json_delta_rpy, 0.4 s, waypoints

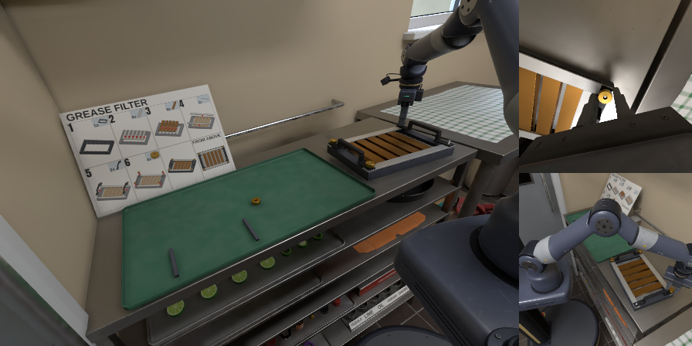R 644 -188 56, -1 0 -100, 75 -67 -1, 29. Base. Camera -127 449 417, 85 -9 -52, -17 -98 -10

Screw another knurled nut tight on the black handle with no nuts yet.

{"arm": {"position": {"x": 0.2, "y": 0.1, "z": 0.2}, "rotation": {"roll": 0.1, "pitch": -0.2, "yaw": 51.2}}, "base": {"forward": 0.0, "left": -0.1, "turn_left": 0.0}}
